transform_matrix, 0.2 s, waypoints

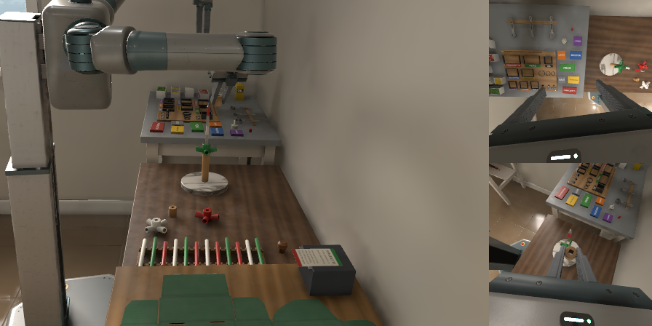R 506 67 378, -7 56 -82, 99 12 0, 27. L 534 491 550, 0 0 -100, 0 -100 0, 128. Base. Camera 82 -1501 803, 30 87 -38, 95 -30 8
right matrix: -0.100 0.992 -0.072 0.506 0.816 0.123 0.565 0.067 0.570 -0.003 -0.822 0.378; gripper: 0.027
left matrix: 1.000 0.000 -0.002 0.534 0.000 -1.000 -0.002 0.491 -0.002 0.002 -1.000 0.550; gripper: 0.128
base: 0.000 0.000 0.000

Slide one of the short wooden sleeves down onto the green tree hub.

right matrix: -0.158 0.981 -0.110 0.491 0.803 0.192 0.564 0.140 0.575 0.001 -0.818 0.380; gripper: 0.000
left matrix: 1.000 0.000 -0.001 0.534 0.000 -1.000 -0.002 0.491 -0.001 0.002 -1.000 0.550
